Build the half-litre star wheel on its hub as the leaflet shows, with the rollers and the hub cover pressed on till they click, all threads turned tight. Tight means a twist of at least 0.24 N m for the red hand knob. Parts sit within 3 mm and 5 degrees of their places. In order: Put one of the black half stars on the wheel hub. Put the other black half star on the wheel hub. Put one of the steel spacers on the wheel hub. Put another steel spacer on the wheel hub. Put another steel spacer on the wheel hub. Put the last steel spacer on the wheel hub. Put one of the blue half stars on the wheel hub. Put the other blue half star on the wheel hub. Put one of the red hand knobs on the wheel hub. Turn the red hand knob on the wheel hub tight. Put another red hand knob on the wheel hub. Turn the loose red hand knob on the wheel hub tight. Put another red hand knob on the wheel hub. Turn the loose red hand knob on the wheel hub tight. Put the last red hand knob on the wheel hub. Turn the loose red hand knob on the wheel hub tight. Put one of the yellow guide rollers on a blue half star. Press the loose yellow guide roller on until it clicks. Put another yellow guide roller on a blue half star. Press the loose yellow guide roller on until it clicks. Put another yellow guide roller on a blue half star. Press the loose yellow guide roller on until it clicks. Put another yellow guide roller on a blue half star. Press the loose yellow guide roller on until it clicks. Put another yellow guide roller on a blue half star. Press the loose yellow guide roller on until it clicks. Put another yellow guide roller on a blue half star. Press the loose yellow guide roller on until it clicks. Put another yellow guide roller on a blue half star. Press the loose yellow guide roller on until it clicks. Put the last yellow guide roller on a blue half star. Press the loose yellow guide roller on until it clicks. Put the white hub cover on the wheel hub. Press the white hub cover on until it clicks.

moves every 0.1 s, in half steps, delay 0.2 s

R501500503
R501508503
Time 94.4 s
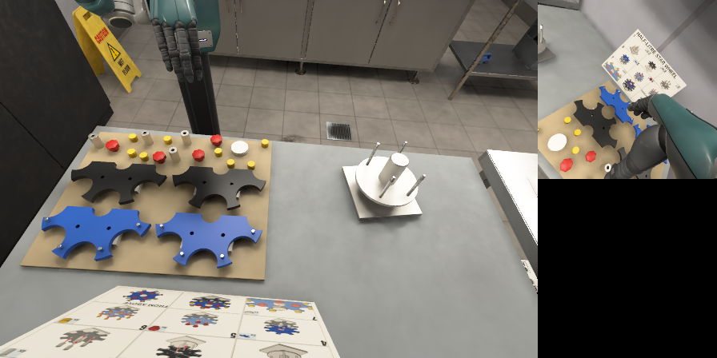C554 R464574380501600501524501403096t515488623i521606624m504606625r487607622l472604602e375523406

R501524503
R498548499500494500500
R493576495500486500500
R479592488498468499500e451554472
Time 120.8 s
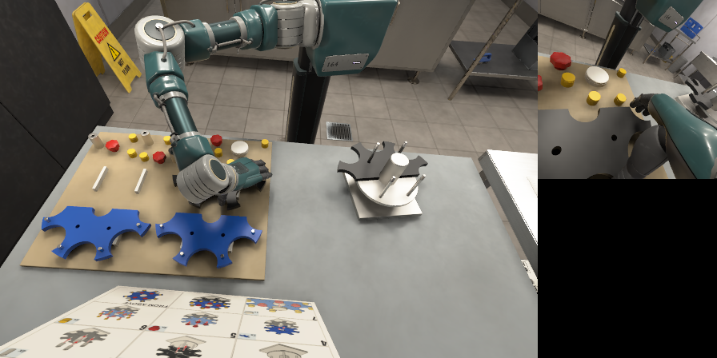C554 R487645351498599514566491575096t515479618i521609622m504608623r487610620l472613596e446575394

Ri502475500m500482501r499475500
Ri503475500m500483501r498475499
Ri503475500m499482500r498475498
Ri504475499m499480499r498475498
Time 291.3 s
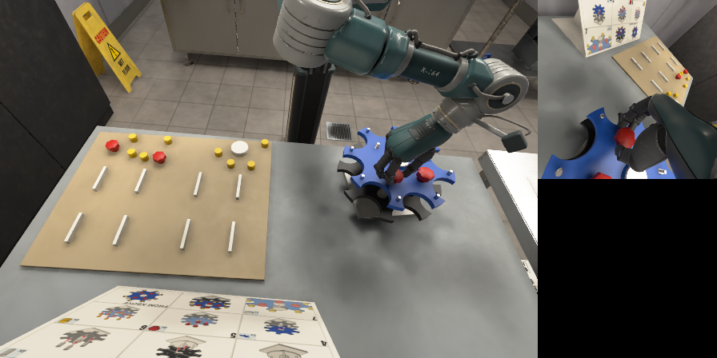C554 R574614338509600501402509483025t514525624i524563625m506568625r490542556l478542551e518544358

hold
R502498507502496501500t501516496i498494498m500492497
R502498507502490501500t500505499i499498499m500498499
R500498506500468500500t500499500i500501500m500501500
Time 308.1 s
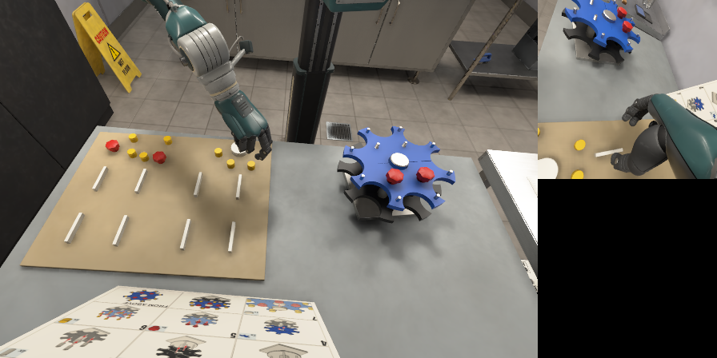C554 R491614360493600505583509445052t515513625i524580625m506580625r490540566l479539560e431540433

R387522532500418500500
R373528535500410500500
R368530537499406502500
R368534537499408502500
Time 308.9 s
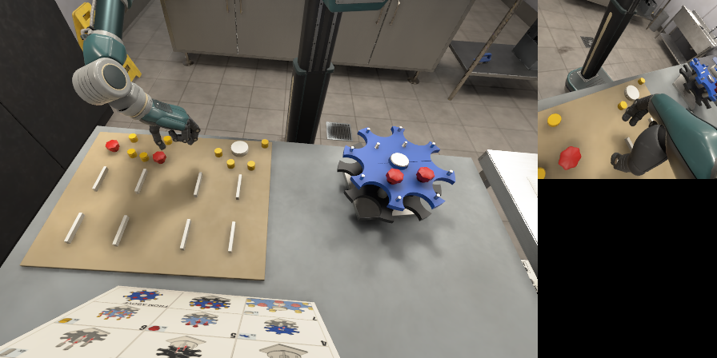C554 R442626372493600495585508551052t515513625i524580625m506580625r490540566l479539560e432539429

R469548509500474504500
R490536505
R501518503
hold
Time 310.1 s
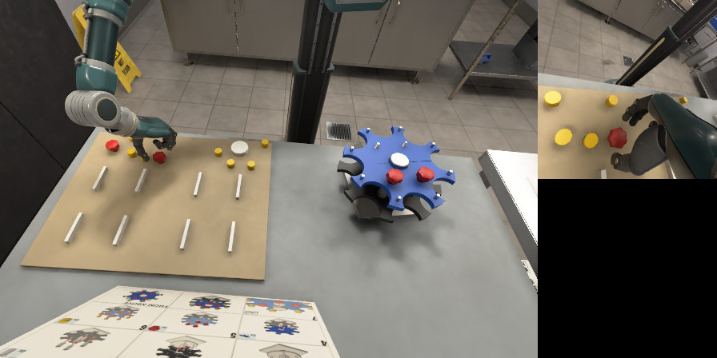C554 R428638376494600493563509577052t515513625i524580625m506580625r490540566l479539560e434539419

hold
R501510503t500504500i500496500m500496500
R500520504t500505500i500495500m500495500
R500522504t500505500i500495500m500495500
R500518504t500505500i500495500m500495500e507512488
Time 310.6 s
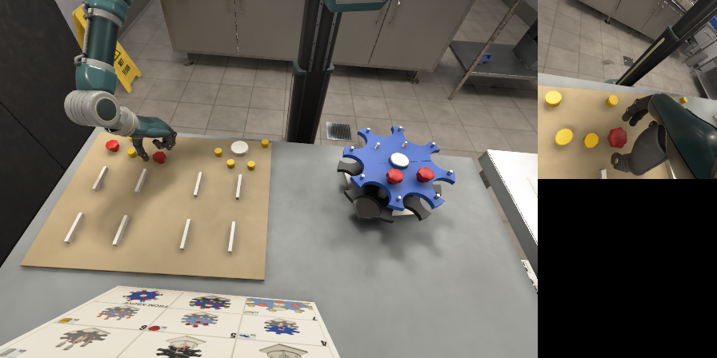C554 R428639376494600493563509577051t515513625i524579625m506579625r490540566l479539560e434540419

R503510503t500505500i500495500m500495500
Rt500505500i500495500m500495500
Rt500505500i500495500m500495500
R501498503t500506500i500495500m500495500
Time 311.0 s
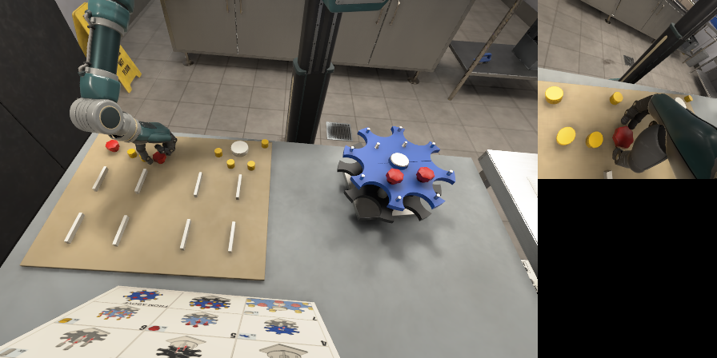C554 R428643376494600494563509577037t515520625i524572625m506572625r490540566l479539560e435541417

Rt500506499i500495500m500495500
Rt500503499i500499500m500499500
Rt500511497i499497499m500496498r500501499l500501499
Rt501518495i499493498m500493497r500500497l500500497
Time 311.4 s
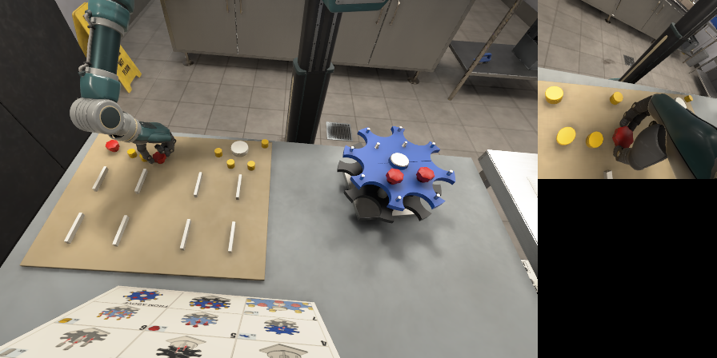C554 R428643376494600493563509577029t515523625i524567626m506568626r490540566l479539560e435541417

Rt502522494i499490497m500490496l501500497
R503496503r500500497l501500497
R505484504i498490497m499489496r500500497l501501497
R510468502500498500500r500500497
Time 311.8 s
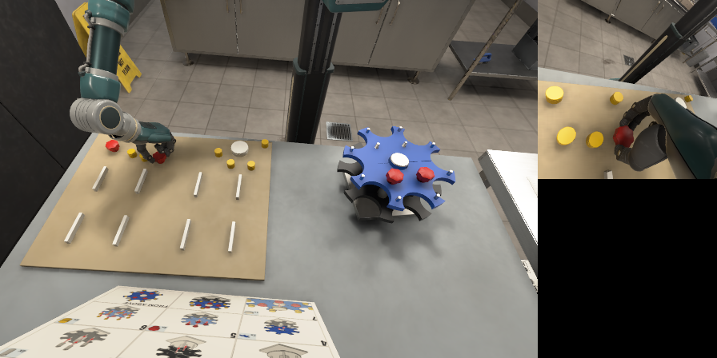C554 R428643376494600493563509577027t515526624i524567625m507568625r490540563l479539557e435541417

R534458500500492500500r500500497l500500498
R565454499500486500500r500500497l500500498
R600452496500478500500
R624452494500472500500
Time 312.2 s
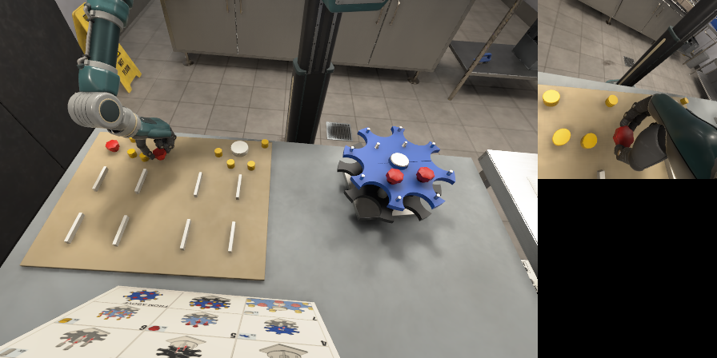C554 R430638376494600493561509579027t515525624i523567625m506568625r490540560l479540554e434540420

R636454492500470500500r500501498l500501498
R638456493500470500500
R638458493501470498500
R638460493501470498500r499501499l500501499
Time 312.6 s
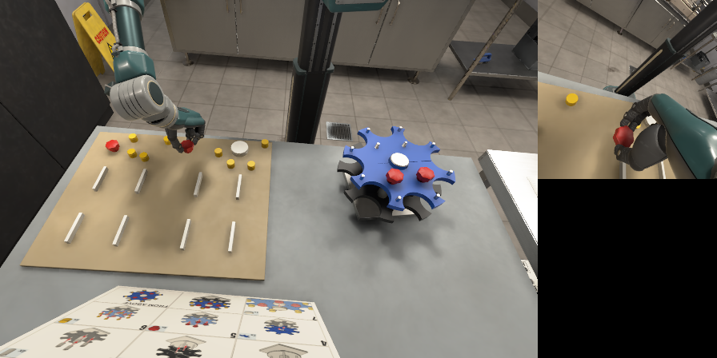C554 R454628374495600492546509588027t515525624i523567625m506568625r490540558l479540552e433539422

R638460493500470500500
R638460491500470500500
R638460491501470498500r500502500e550494404
R638462493501470498500
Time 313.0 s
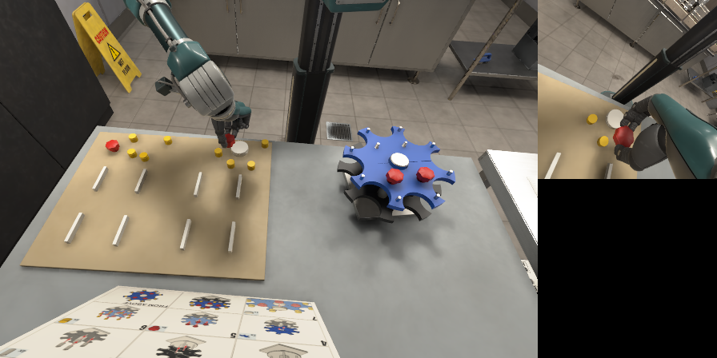C554 R482620372497600491526509596027t515525624i523567625m506568625r490541556l478541551e437539410

R640462494500470500500
R640464494500470500500
R640462492500470500500e601490399
R640464492500470500500e613486406
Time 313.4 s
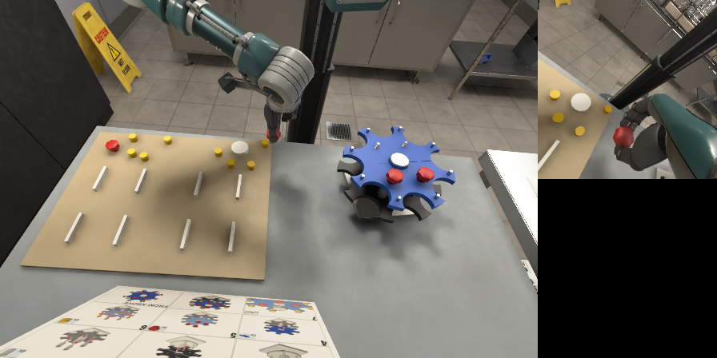C554 R511612370499600491504509600027t515525624i523567625m506568625r490543556l478542551e450538389

R640466494500468500500e622488416
R640468494501470498500e630482430
R638474493499470497500e638476442
R633480493498470499500e635488455
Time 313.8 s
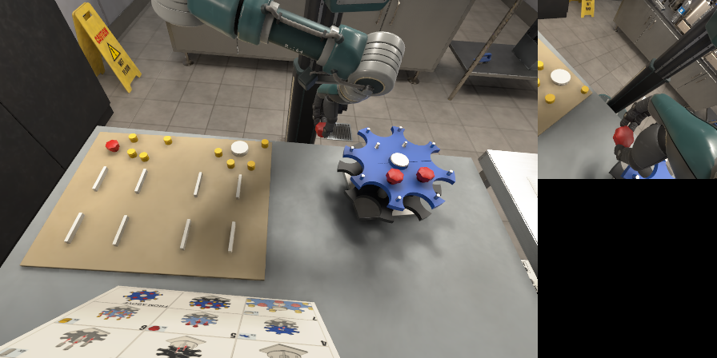C554 R540605367501600492482508598027t515525624i523567625m506568625r490543556l478542551e474536368

R611496496498476499500e616502472
R582514499501482498500e587512484
R543528499501490498500
R517528500
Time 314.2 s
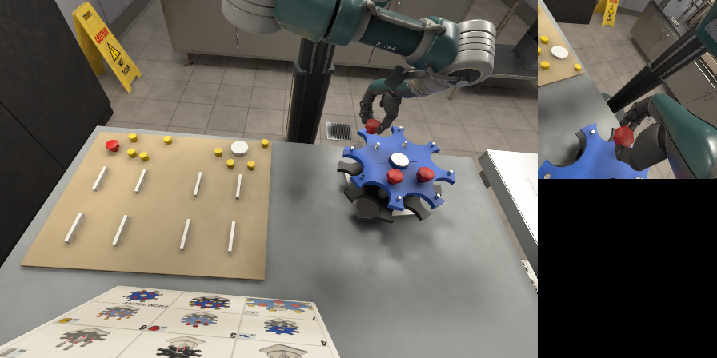C554 R567601365503600492463509592027t515525624i523567625m506568625r490543556l478542551e502533359

R504522501t501520494r500500499
hold
hold
hold
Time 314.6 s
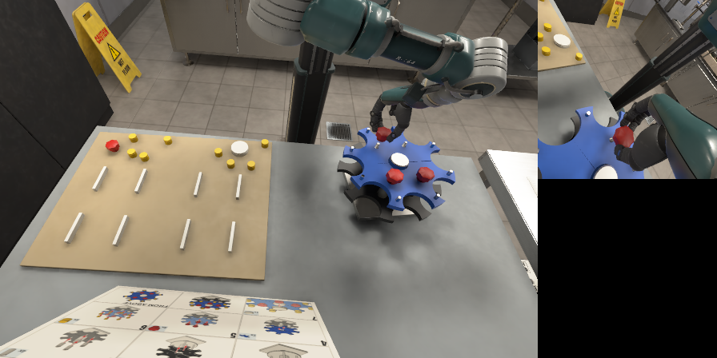C554 R572607365504600493459508591027t515525624i523567625m506568625r490543556l478542551e508537358

hold
hold
R501500503
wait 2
R499506502
R497510501499500502500
R497512501
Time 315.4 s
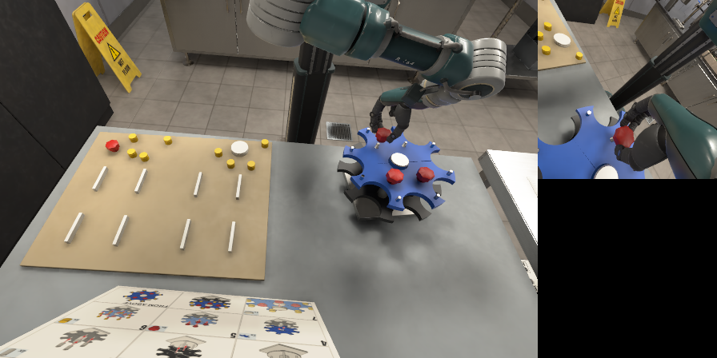C554 R572607365504600492459509591027t515525624i523567625m506568625r490543556l478542550e508537358

R501510503
R503508503
R503508503
R501510503
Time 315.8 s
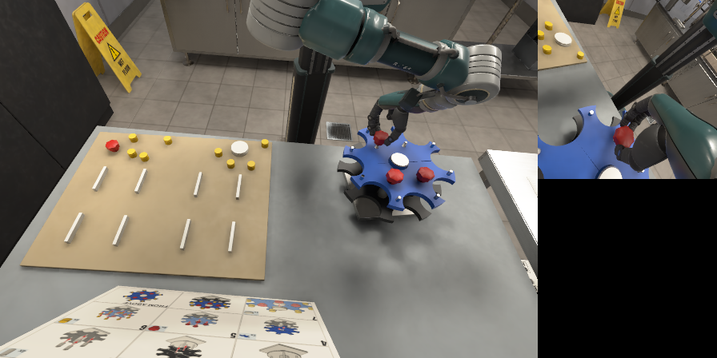C554 R572610365503600492459508591027t515526624i523567625m506568625r490543556l478542550e508538358

R501512503
R501512503
R501510503
R501506503
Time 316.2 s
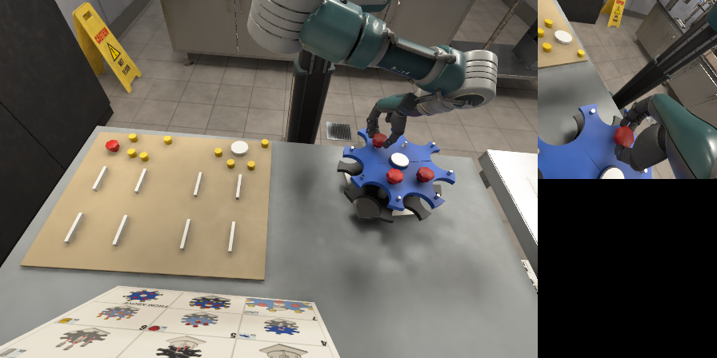C554 R572612365503600492459508591027t515526624i523567625m506568625r490543556l478542550e509539358

R501502503
hold
hold
R503502503500532500500t502522494i499490497m500489496
R504500506498566499500t502523493i499489497e462502505
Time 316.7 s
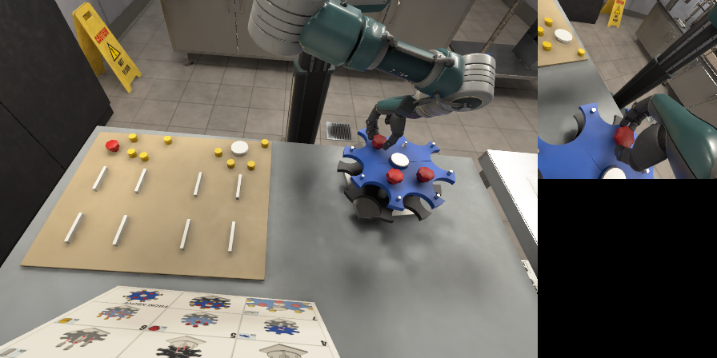C554 R572613365503600492459508591027t515525624i523566625m505567625r490543556l478542550e509540358

R503500503499596497500
R505502504499610497500e426502514
R504500501498616499500
R504500500498618499500e420492523
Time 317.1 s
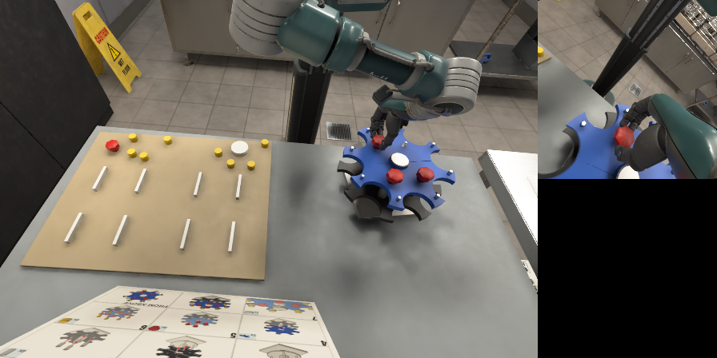C554 R572613365499600492507509599027t514525624i524566625m506567625r490543556l478542550e501541359

R504502500498618499500
R503502497498614499500e436470522
R503502497499598497500e459458518
R501502496499582497500
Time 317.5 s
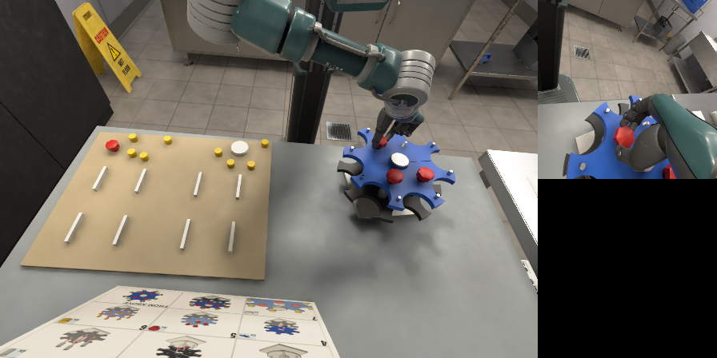C554 R572613365492600495578509562026t514525624i524566625m506567625r490543556l478542550e485539363

R501502496498574499500
R501502496497570501500e496462505
R499502497497568501500
R499502497499566502500
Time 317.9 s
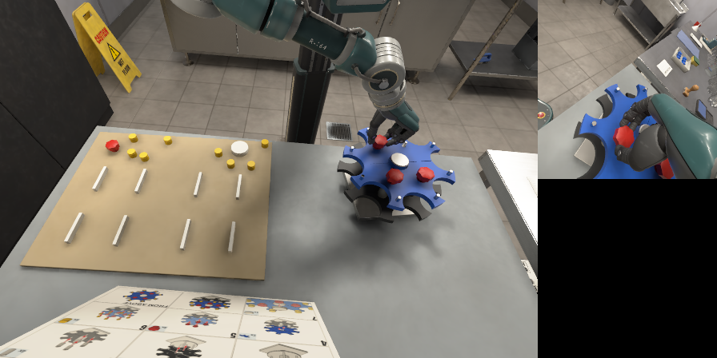C554 R573613365491600500599509508026t514525624i524566625m506567625r490543556l478542550e479531366

R499502497500568500500
R499502497497580501500
R499502497497592501500t503523494
R499502497497602501500e534550485
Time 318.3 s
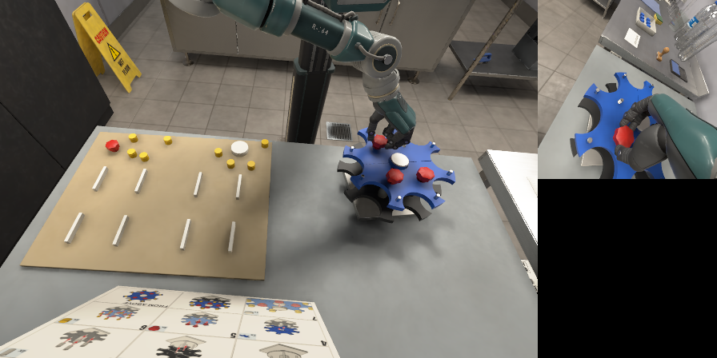C554 R573613365492600505592509461026t515525624i524566625m506567625r490543556l478542550e478531367

R497502497497612501500
R497502497497618501500e575544473
R496502499499620502500
R496500499499614502500e591542481
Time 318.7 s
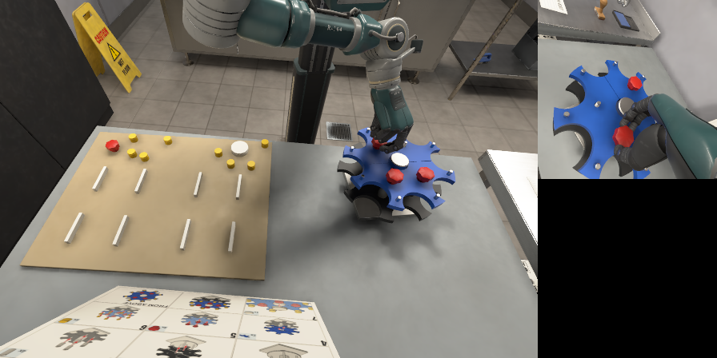C554 R573613365498600509541509409026t516525625i524566625m506567625r490543556l478542550e483541364

R497500501499606504500e591512481
R497500501499578504500e566488485
R497500501499538504500
hold
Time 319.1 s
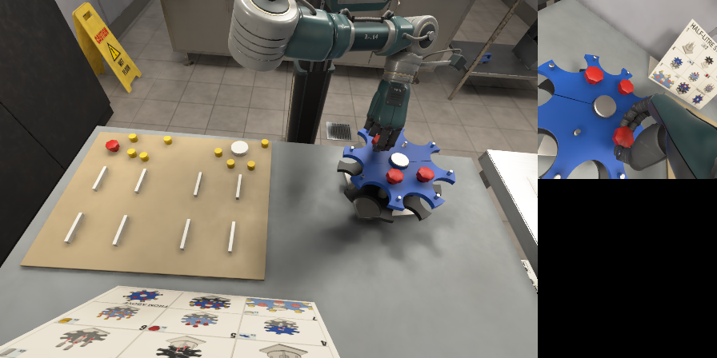C554 R572613364504600509466510406026t515525625i524566625m506566625r490543556l478542550e500548360

R497500501499502502500
hold
Rt503523493m500491497
R499500502499498502500t501511498i499495499m500496499
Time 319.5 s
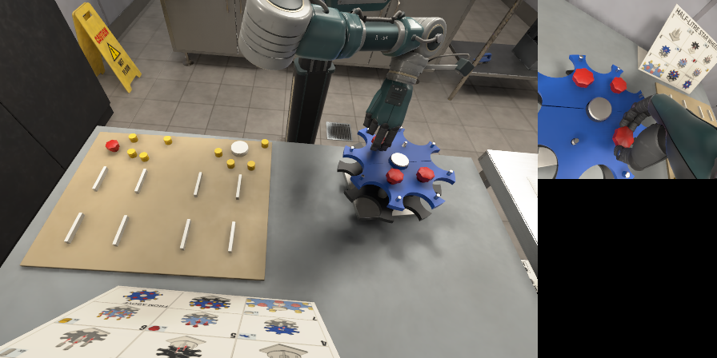C554 R572613364505600508457509410026t515524625i524566625m506566625r490543556l478542550e505547359

R501498503499494502500t500499500i500501500m499500500
R503498503501478503500m500501500e492484499
R503500503501454503500t500499500i500502500m500501500
R504500501500426500500t500498500i500502500m501502500
R502500501500400500500t499497500i500503500m500503500e428462515
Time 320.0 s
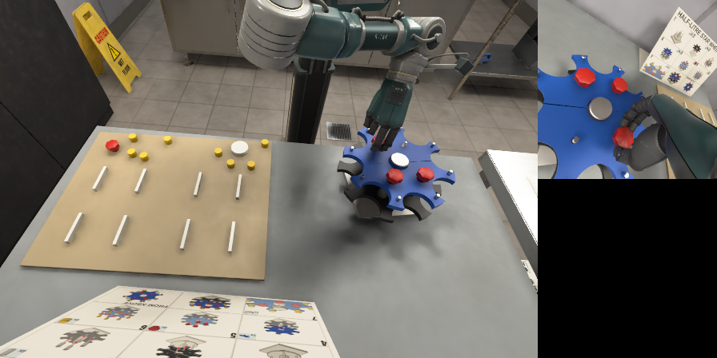C554 R572613364504600508463509408030t516523625i524567625m505568625r490543556l478542550e504546359

R502498501500384500500i500504500m500505500r500499502l500500503
R503498503499380502500i500504500m500504500r500498506l500499503e413452526
R503498503500382500500r500499505l501498506
R505498504500388500500t500500499r500499503l500499503e450450524
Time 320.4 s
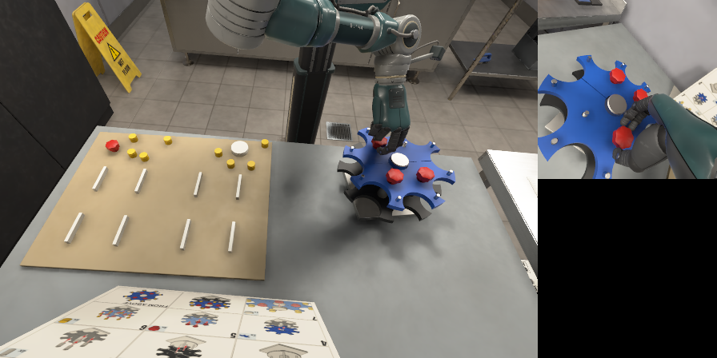C554 R572613364498600509526510404036t515520625i524571625m506571625r490543556l478542551e491538361

R504498501500400500500r500498503l501498503
R504498501500422500500r500498503l501499503e502440507
R503498503501438498500t500501500r500499503e518432503
R503498503501446498500l500500502
